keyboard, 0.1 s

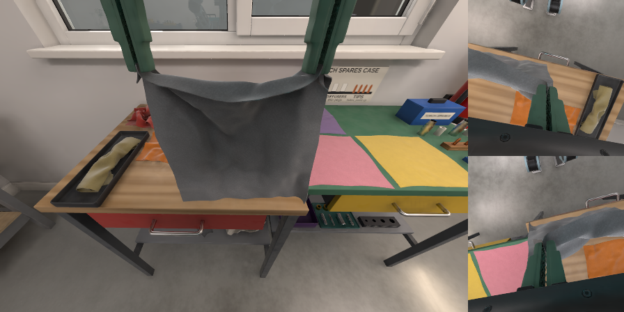R 95 43 208, -1 99 -12, -100 -1 2, 4. L -110 42 215, -1 99 -12, -100 -1 0, 3. Base. Head 0 42. Camera 1150, 0 67 74, 100 0 0

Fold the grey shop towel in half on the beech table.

R> f3 s4 z2 L> f2 s4 z3
